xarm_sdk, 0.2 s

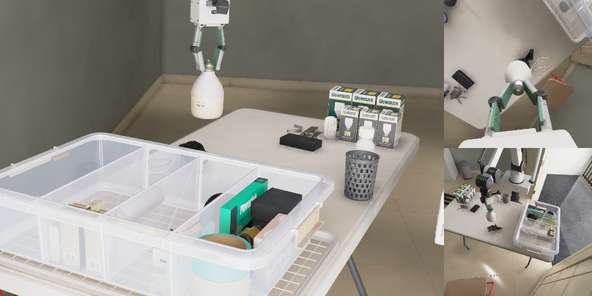R 730 -38 251, 0 1 -100, 59 81 0, 26. Base. Camera 57 1287 538, 41 -86 -31, -90 -44 3
arm.set_servo_cartesian([730.1, -37.7, 250.8, 179.8, -0.4, 143.7])
arm.set_gripper_position(175)
base.move(0.0, 0.0, 0.0)

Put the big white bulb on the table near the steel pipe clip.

arm.set_servo_cartesian([740.9, -101.7, 244.2, 180.0, -0.2, 142.8])
arm.set_gripper_position(0)
base.move(0.0, -0.1, 0.0)
